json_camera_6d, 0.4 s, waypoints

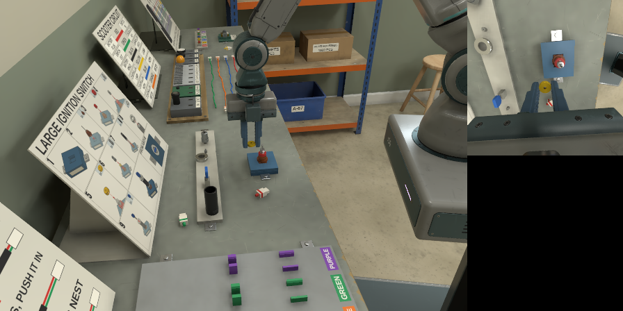R 43 -34 919, 3 84 54, 99 -8 6, 19. Base. Camera 567, -4 -84 -54
{"arm": {"position": [0.043, -0.034, 0.919], "rotation": [-0.096, -0.537, 0.838, 0.995, -0.081, 0.062], "gripper": 0.019}, "base": [0.000, 0.000, 0.000]}

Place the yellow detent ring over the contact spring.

{"arm": {"position": [0.072, -0.040, 0.949], "rotation": [-0.096, -0.538, 0.837, 0.995, -0.084, 0.059], "gripper": 0.000}, "base": [0.000, 0.000, 0.000]}
